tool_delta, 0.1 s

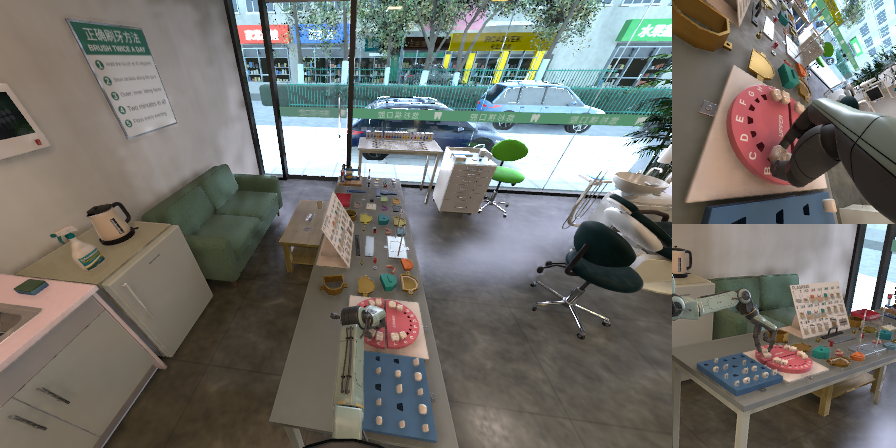R 148 901 505, 17 98 -11, 56 0 83, 12, tips 20 33 148, 21 75 150, 8 54 76, -13 52 67. Base. Head 5 36. Camera 939, 0 59 81, 100 0 0

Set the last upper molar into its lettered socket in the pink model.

R502500510500500500488t503522494i504479493m500500500r500500500 B500500500
